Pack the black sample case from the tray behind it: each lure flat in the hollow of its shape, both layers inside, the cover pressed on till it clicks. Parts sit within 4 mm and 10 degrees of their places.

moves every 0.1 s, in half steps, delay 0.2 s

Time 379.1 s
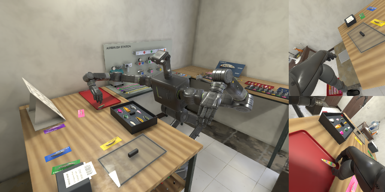C524 R407643540498600497579500439012t515528624i515566625m506544574r490540566l478539559e434609611 L574600412500600500566500575096t515512623i521394624m504394625r487393622l472396602e647600454

R506528501502494498500t500502500i500499500
R501518504t500504500i500496500
R502508502
R500502502t500503500i500496500
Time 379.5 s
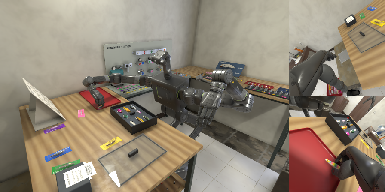C524 R409650540500600500583500445009t515530624i516564625m506544574r490540566l478539559e434611609 L574600412500600500566500575096t515512623i521394624m504394625r487393622l472396602e647600454

Rt500503500i500496500
Ri500496500
Rt500499500i500499500
Rt500504499i501495499m500500499r500500499l500500499
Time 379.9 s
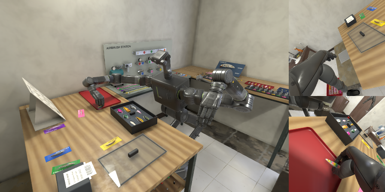C524 R409650540500600500583500445005t515532624i515561626m506544574r490540566l478539559e434612609 L574600412500600500566500575096t515512623i521394624m504394625r487393622l472396602e647600454

R502496502t500508497i501493497m500500497r500500497l501500497
R502478502t501508498
R504454499500504500500t501509498i501492498m500500497r500500497l501501497
R519422485500516500500t501508498m500500497r500500497l501501497e502466500
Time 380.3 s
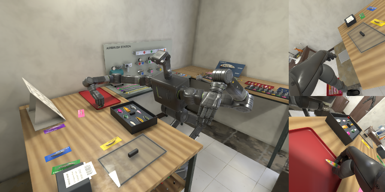C524 R409649540500600500583500444004t515533624i516560625m506544572r490540563l479539557e434611609 L574600412500600500566500575096t515512623i521394624m504394625r487393622l472396602e647600454

R536406467500528500500m500500497e505460507
R557416448500542500500t501506498i501494498m500500497r500500497l500500498e506466513
R573440435500552500500t501503499i501497499m500500497r500501498l500501498e505478517
R581460426498558500500t501504499l500501499e505482517
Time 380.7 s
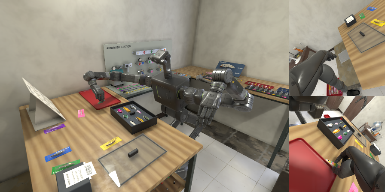C524 R417632532500600501569501428004t515533624i516560625m506544568r490540559l479540554e434605610 L574600412500600500566500575096t515512623i521394624m504394625r487393622l472396602e647599455

R583478424498562500500t500505499i500496499l500501500e504482511
R583488424498566500500t500506498i500494498
R583494426498568500500t501507498m500500499r499501500
R581498426498568500500t501508498i501493498r499501499l500500499
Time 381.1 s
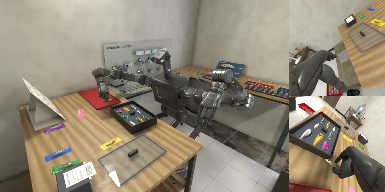C524 R431628518500600501538501407004t515533624i516560625m506544566r490541559l479541553e435601611 L574600412500600500566500575096t515512623i521394624m504394625r487393622l472396602e647599455

R579500425498568500500i501492498m500501498r500501498e500456460
R579500425498570500500m500501498r500501498l500501499
R580500428498570500500m500501498r500501498l500501499
R580502428498570500500
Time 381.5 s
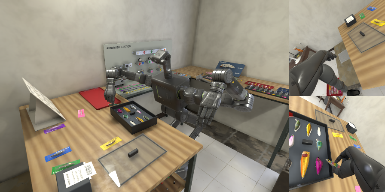C524 R448628501500600501486501401004t515533624i516560626m506545564r490543557l478542552e435593603 L574600412500600500566500575096t515512623i521394624m504394625r487393622l472396602e647600454

R581504426498568500500
R583506424498566500500e538442364
R585508422498564500500e553446356
R587510421498560500500e568456353
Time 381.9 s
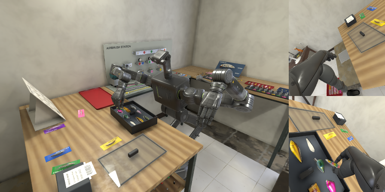C524 R462629488500600501449500414004t515533624i516559626m506545564r490543556l478542551e439582580 L574601412500600500566500575096t515512623i521394624m504394625r487393622l472396602e647599454

R583514424498552500500e575474360
R571510436498540500500e568488387
R554510454500526500500t501507498i501494498m500500499e555496420
R528506476500514500500t501508498i501493498e533500455
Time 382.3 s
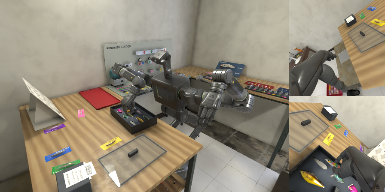C524 R480632471500600500420500439004t515533624i516559626m506545564r490543556l478542551e453575553 L574601412500600500566500575096t515512623i521394624m504394625r487393622l472396602e647599455

Rt501507498e512498486
Rt501505499i501496499m500499501
Rt500504499i500497499m500499503r500499502l501499502
Rm500499504r500499503
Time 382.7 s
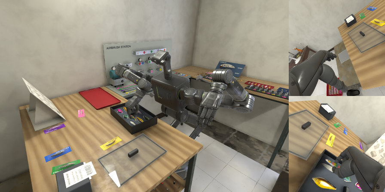C524 R482633469499600500418500443004t515533624i516560626m507545563r490543556l478542551e457575548 L574600412500600500566500575096t515512623i521394624m504394625r487393622l472396602e646600454

Rl501499502
Rt501504499m500500502r500499502l500499502
hold
hold
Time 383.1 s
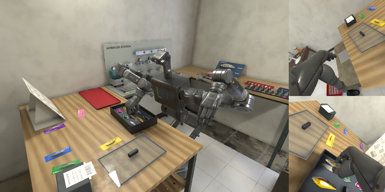C524 R482633469500600500418500442004t515533624i515560626m507544567r490542559l479540554e457575548 L574601412500600500566500575096t515512623i521394624m504394625r487393622l472396602e647600454

hold
hold
hold
R501498504
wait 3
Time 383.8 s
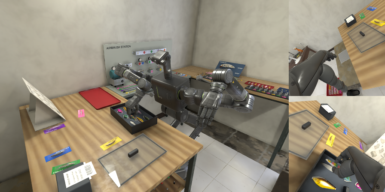C524 R482633469500600500418500442004t516533624i515560626m507544567r490541560l478540555e457575548 L574600412500600500566500575096t515512623i521394624m504394625r487393622l472396602e647600454

R499520504500498498500
R501540504500496498500
R501546504
R500532502t500503499
R502518502t500501500i500499500
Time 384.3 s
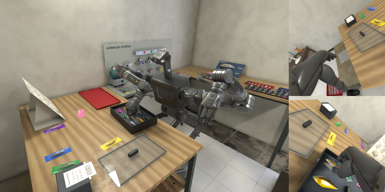C524 R482639469500600501419501441004t516533624i515560626m507544567r490541560l478540555e455578547 L574601412500600500566500575096t515512623i521394624m504394625r487393622l472396602e647600454

R502508502t500499500i500501500
Rt500499500i500501500
Rt500498500i500502500
R496496499t500498500i499502500
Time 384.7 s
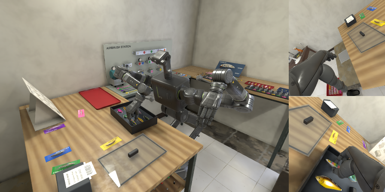C524 R482642469500600500419500441006t515532624i515561626m507544567r490541560l478540555e455580547 L574600412500600500566500575096t515512623i521394624m504394625r487393622l472396602e647600454

R494496499i499503500m500500501r500500501
R501498504i500502500m500500502r500500502l500500502
R509498509r500500503l501499503
R509498509m500500502
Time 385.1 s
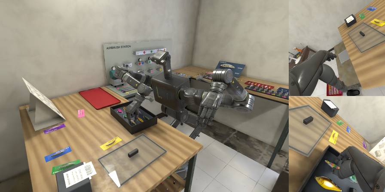C524 R482642469500600500419501441009t515530624i515564626m507544568r490541561l478540555e455580547 L574600412500600500566500575096t515512623i521394624m504394625r487393622l472396602e647600454

R505496507t500499500m500500502r500500502l501499502
Rm500500502r500500502l500500502
Rm499500502
R500498502m499500502r500500502
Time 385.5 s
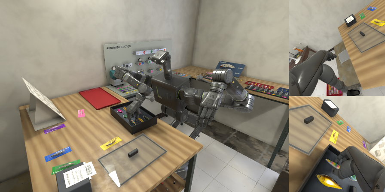C524 R483642470500600500419500441010t515530624i515565626m507544571r490541564l479539558e455580547 L574600412500600500566500575096t515512623i521394624m504394625r487393622l472396602e647600454

R500484502m500500502r500499501
R500462502500498500500m500500502e507478507
R488432500498490500500e503466523
R470406497498478500500
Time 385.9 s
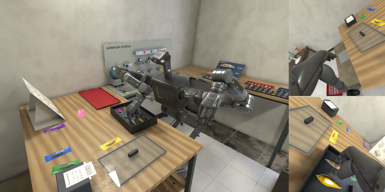C524 R483637470500600500420501440010t515529624i515565626m506544574r490540566l479539559e455578547 L574601412500600500566500575096t515512623i521394624m504394625r487393622l472396602e647600454

R442404493500466500500
R417420487500456500500
R396446482498452500500
R384466480498452500500
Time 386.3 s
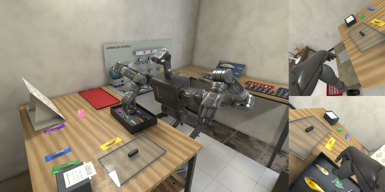C524 R473622468500600500434501425010t515529624i515565626m506544574r490540566l479539559e451575557 L574600412500600500566500575096t515512623i521394624m504394625r487393622l472396602e647599454

R391484483498460502500
R411494486500470502500e482528511
R441498491500482502500
R472498498
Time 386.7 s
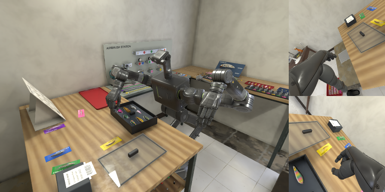C524 R452618464501600500457500410010t515529624i515565626m506544574r490540566l479539559e444582563 L574601412500600500566500575096t515512623i521394624m504394625r487393622l472396602e647599455

hold
hold
hold
R500498502
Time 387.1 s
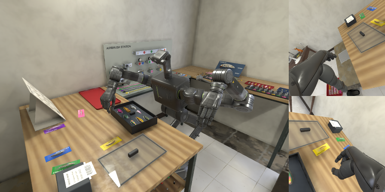C524 R448618463500600500460500409010t515529624i515565626m506544574r490540566l479539559e444583563 L574600412500600500566500575096t515512623i521394624m504394625r487393622l472396602e647599455

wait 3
R511496518500488500500t500504500i500493499
R523498534500472500500
R533500548500454500500t500504500
R538504555500440500500t500504500i501496500
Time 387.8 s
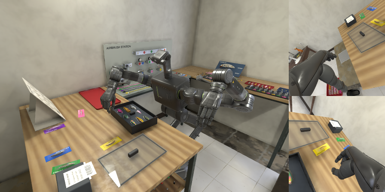C524 R449618465500600500464500407007t515531624i515561625m506544574r490540566l479539559e442584566 L574601412500600500566500575096t515512623i521394624m504394625r487393622l472396602e647599455

R540510555500430500500t500504500e475538541
R536516552500428500500t499504500i500497500e479540533
R533526548500426500500t500504500i500496500e482546522
R532540543500426498500t500504500i500496500e486550512
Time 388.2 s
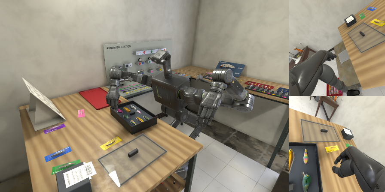C524 R457620475500600500505500400000t515536624i516556625m506544574r490540566l479539559e437591574 L574600412500600500566500575096t515512623i521394624m504394625r487393622l472396602e647600455

R525554536500434498500t500504500i500496500e489554502
R520568527500444500500t500504500i500497500
R509568518500464500500t500504499i501495499
R503554509t501509497i502490497m500500497r500500497l500500498
